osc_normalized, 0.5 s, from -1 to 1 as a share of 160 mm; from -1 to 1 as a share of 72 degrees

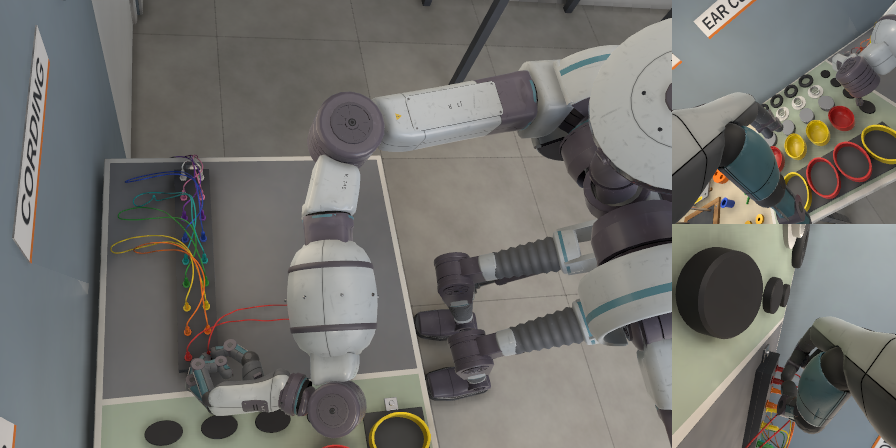R 800 164 44, 41 -83 -38, 90 43 5, 0, tips 21 49 132, 27 69 136, 9 55 79. L 434 517 253, 0 0 -100, -100 0 0, 119, tips 21 14 152, 30 -130 154, 6 -130 154. Base. Camera 805 437 1068, -22 -44 -87, -98 11 19

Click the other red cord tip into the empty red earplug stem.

[0.002, 0.001, 0.058, 0.000, 0.000, 0.000, 1.00, -0.044, -0.155, 0.096, -0.037, 0.165, 0.122, 0.000, 0.000, 0.000, 0.000, 0.000, 0.000, 0.000, 0.000, 0.000, -1.00, 0.000, 0.000, 0.000, 0.000, 0.000, 0.000, 0.000, 0.000, 0.000, 0.000, 0.000, 0.000]
